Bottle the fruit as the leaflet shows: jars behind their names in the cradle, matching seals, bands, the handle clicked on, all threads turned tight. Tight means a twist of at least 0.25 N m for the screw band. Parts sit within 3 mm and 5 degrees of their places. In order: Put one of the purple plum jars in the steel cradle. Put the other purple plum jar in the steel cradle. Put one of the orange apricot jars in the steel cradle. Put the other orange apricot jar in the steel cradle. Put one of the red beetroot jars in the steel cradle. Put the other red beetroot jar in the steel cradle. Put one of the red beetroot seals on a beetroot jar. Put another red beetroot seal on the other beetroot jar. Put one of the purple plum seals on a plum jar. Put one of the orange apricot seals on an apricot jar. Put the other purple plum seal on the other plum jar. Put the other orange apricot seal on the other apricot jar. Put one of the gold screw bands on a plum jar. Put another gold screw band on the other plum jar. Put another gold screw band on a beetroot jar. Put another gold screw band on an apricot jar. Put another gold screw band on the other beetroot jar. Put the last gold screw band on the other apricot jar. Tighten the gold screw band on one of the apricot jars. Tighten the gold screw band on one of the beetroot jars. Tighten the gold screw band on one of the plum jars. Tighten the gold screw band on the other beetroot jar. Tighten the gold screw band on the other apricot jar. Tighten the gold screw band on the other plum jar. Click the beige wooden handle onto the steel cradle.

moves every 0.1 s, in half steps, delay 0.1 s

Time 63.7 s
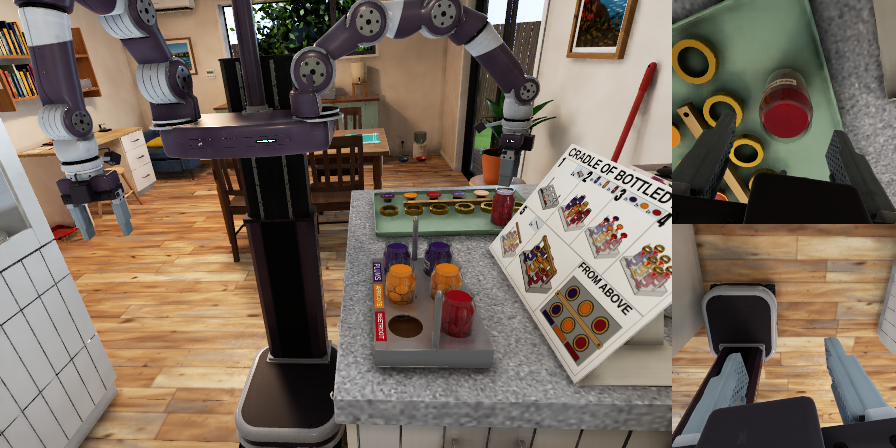C525 R376577417500600500401500487067e380453439 L612585486499600500443499418077e560483486

hold
hold
L497504500
L494514501
L493526500
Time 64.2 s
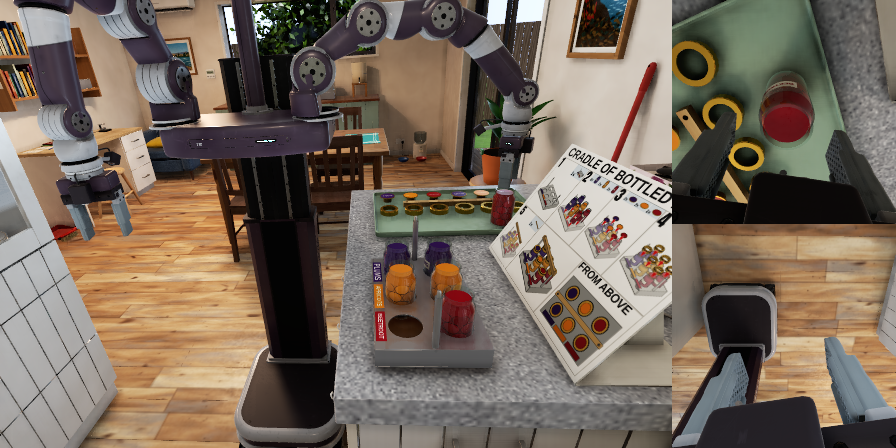C525 R376577417500600500401500487067e380453439 L612586486500600500443500418077e560483486

L494536501
L496544499
L497544500
L497532500
L499516502500500497472
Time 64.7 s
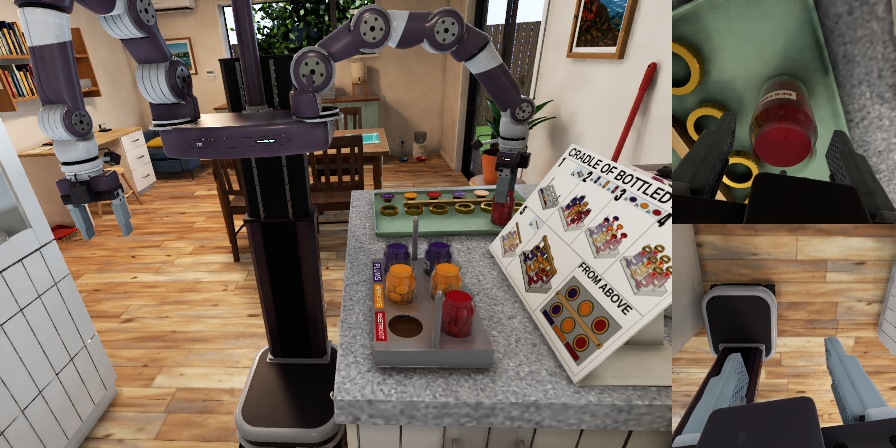C525 R376577417500600500401500487067e380453439 L611597486499600500443500418077e562491486

L499504502500502497500
L496500502
L496500502500502500500
hold
hold
